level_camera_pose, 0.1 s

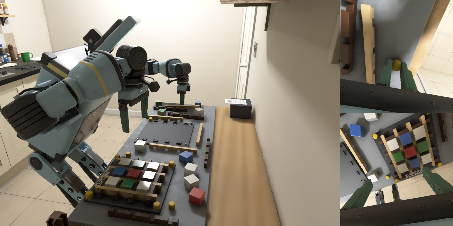R -113 333 713, 0 100 0, -38 0 -92, 110. L 74 513 1362, -1 100 0, 16 0 99, 19. Base. Camera 1406, 0 39 92, 100 0 0
R472583428500600500462500408110 L518628591499600500516500599019 B500500500

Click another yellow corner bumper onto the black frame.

L519622585499600500516500599000
